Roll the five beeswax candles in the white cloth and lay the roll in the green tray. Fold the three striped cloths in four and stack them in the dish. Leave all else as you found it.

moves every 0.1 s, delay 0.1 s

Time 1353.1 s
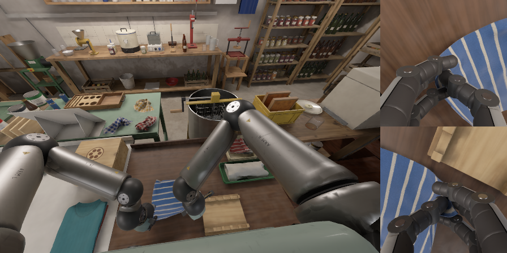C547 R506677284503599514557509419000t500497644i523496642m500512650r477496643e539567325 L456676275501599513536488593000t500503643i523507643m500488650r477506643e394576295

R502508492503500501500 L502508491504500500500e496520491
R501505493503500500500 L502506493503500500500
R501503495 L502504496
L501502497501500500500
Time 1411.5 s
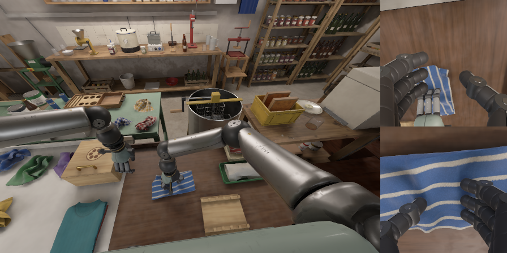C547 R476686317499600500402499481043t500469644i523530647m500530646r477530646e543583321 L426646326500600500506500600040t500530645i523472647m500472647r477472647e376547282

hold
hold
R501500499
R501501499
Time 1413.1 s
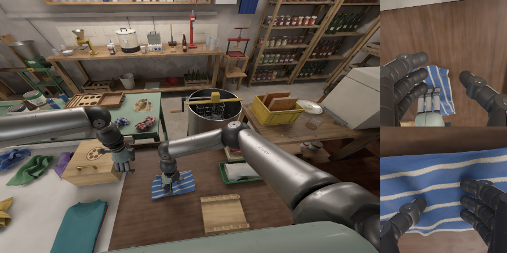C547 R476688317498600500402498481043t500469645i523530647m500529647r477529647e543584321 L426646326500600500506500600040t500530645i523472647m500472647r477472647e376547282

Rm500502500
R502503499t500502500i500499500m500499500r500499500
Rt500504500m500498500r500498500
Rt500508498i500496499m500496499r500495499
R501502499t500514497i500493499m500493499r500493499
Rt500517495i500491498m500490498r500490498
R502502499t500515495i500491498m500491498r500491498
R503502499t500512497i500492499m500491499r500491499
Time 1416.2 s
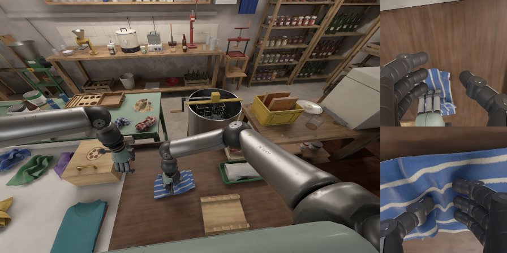C547 R476688317497600499402497481027t500477644i523521646m500521646r477521646e544584321 L426646326500600500506500600040t500530645i523472647m500472647r477472647e376547282

R502505499500500499500t500484501i500514501m500514501r500514501
R502505499t500487502i500512501m500511501r500511501
R502505499t500485501i500515501m500514501r500514501
Rt500485501i500514501m500513501r500513501
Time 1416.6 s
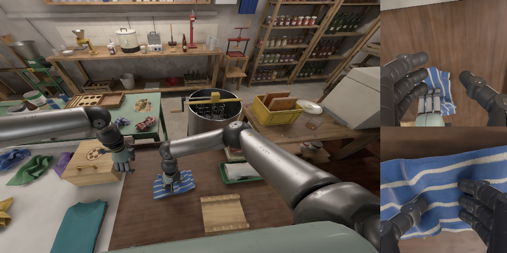C547 R476688317498600500402498481041t500471644i523529646m500529646r477529646e544584321 L426646327500600500506500600040t500530645i523472647m500472647r477472647e376547282

Rt500484501r500512501
hold
Rt500493502i500505501m500505501r500505501
Rt500502500i500498500m500498500r500498500
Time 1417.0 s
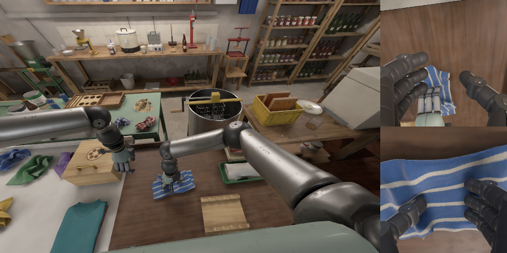C547 R476688317497600499402497481048t500469644i523535646m500534646r477535646e544584321 L426646326500600500506500600040t500530645i523472647m500472647r477472647e376547282

Rt500508499i500494500m500495500r500494500
Rt500511498i500492499m500493499r500492499
Rt500508499r500494500
R504504499t500504500m500495500r500495500
R504503500t500500501i500497501
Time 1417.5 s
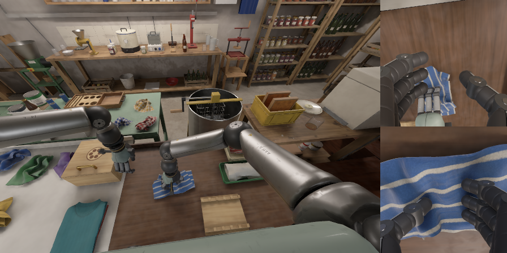C547 R476688317497600499402497481034t500478643i523529645m500529645r477530646e545584321 L426646326500600500506500600040t500530645i523472647m500472647r477472647e376547282

hold
Ri500498501
R501499499500500500500t500498501
R502499499t500497501i500499501m500500501r500500501
R503499500500501498500t500496501i500499500m500499501r500499501
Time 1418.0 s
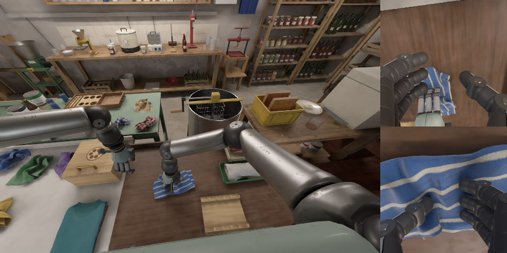C547 R476688317497600499402497481033t500477644i523527646m500527646r477528646e545584321 L426646326500600500506500600040t500530645i523472647m500472647r477472647e376547282

R504496500t500492501i500503500m500503500r500502500
R502493499t500489501i500507500m500506500r500506500
R501493499t500489500i500508500m500507500r500507500
Rt500492500
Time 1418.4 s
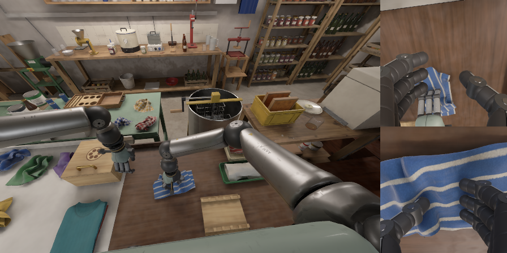C547 R477686317499600499402498482044t500469645i523531647m500531647r477531646e545583321 L426646326500600500506500600040t500530645i523472647m500472647r477472647e376547282

Ri500503500
hold
hold
R501497499m500501500
R501495500t500496500i500504500m500504500r500504500
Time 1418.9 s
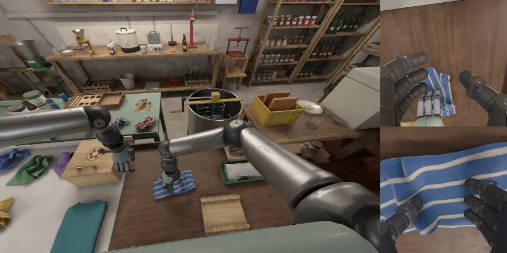C547 R477685317499600499402499482053t500464645i523535647m500534647r477535647e544583321 L426646326500600500506500600040t500530645i523472647m500472647r477472647e376547282

R501492501t500492500i500507500m500508500r500507500
R501489501t500492500i500508500m500508500r500508500
R501487501501500500500
R501486502t500499500i500501500m500501500r500501500
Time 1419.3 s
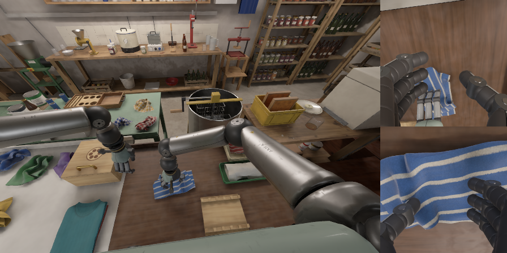C547 R477682318499600499402499482066t500458645i523541647m500541647r477541647e545581322 L426646326500600500506500600040t500530645i523472647m500472647r477472647e376547282

R502486502t500497500i500502500m500502500r500502500
R503486504t500494500i500505500m500505500r500505500e499485505
R503486505t500491500i500509500m500509500r500509500e497479506
R503487505t500489500i500511500m500511500r500511500e499484504
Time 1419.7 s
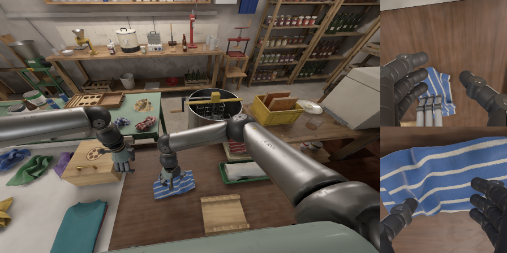C547 R477676320499600500402499481073t500454645i523544647m500545647r477544647e545574324 L426646326500600500506500600040t500530645i523472647m500472647r477472647e376547282

R503488505t500488500i500512500m500512500r500512500
R503490504
R503493503
R502494502
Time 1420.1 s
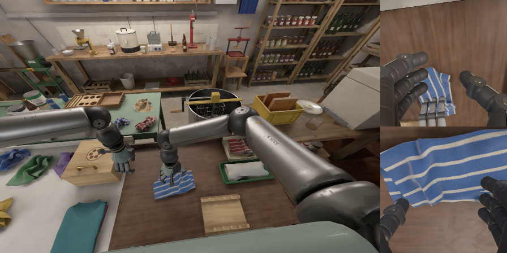C547 R478671322499600500402499481097t500443645i523557647m500557647r477557647e547571325 L426647326500600500506500600040t500530645i523472647m500472647r477472647e376547282

hold
hold
hold
Rt500499500
hold
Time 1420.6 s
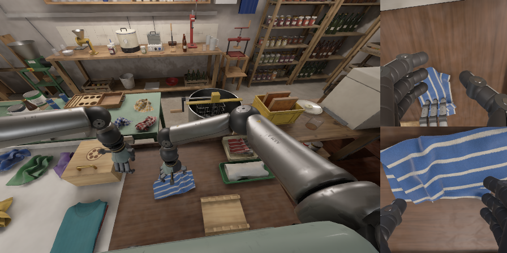C547 R478670322499600500402499481100t500441645i523558647m500558647r477558647e547571325 L426647326500600500506500600040t500530645i523472647m500472647r477472647e376547282

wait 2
R503500500500499499500t500502500i500499500m500499500r500499500 L504501500t500498500i500502500m500503500r500503500
R506500501500497499500t500506500i500495500m500496500r500495500 L506504500501499500500t500497499m500502499r500502499
R508500502500496499500t500509500i500492500m500492500r500492500 L510508501501497500500t500493498i500504499m500505499r500504499
R511501503501495499500t500511500i500489500m500490500r500489500 L513511502501497500500t500499500i500501500m500502500r500501500
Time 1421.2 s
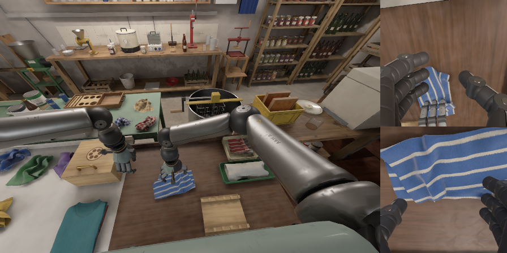C547 R480671323500600500403500478093t500445645i523554647m500554647r477554647e547570325 L429649327500600501504499600035t500527645i523474647m500474647r477474646e377548284

R513502504501494498500t500509500i500489500m500489500r500489500 L515513503501497500500t500496499i500503499m500503499r500503499
R514502504501493498500i500488500m500489500r500488500 L517515503502496500500t500501501i500501500m500499500r500500501
R514501504501493498500t500505500i500495500m500490500r500495500 L518515503502495500500i500501500m500499500
R514502505500493498500t500505500i500495500m500495500r500495500 L518515503502495500500i500499501
